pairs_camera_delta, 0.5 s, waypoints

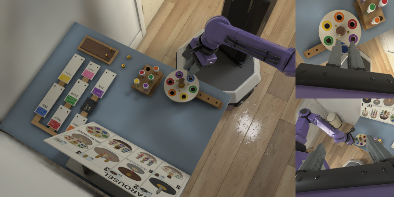R 18 -433 753, 37 88 29, -92 29 26, 94. L 149 -103 1101, -29 49 82, -41 -84 35, 19. Camera 1137, -9 -35 -93

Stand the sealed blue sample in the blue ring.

R: position x=-1 y=+0 z=+0 | L: position x=+4 y=+2 z=+0 rotation rx=+0.0 ry=+0.2 rz=-0.1 grip=-19
